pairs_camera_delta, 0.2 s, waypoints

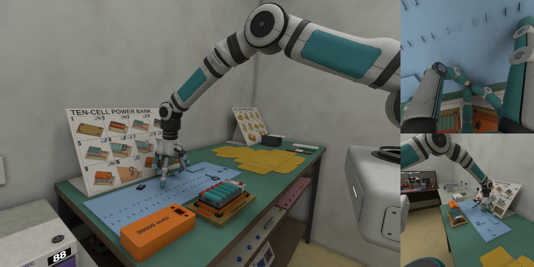R -124 164 781, -6 98 21, -94 -13 32, 16, tips 0 -16 132, 112 -37 129, 9 13 133, -9 13 132, -112 -36 130. Base. Camera 305, 3 -99 -16

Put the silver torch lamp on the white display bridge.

position x=+0 y=+3 z=+2 rotation rx=-0.2 ry=+5.0 rz=+1.0 grip=-1 thumb thumb_x=+0 thumb_y=+1 thumb_z=+0 index index_x=+0 index_y=+0 index_z=+0 middle middle_x=+0 middle_y=+0 middle_z=-1 ring ring_x=+0 ring_y=-1 ring_z=+0 little little_x=+0 little_y=+0 little_z=+1 | base forward=+0 left=+0 turn_left=+0.0
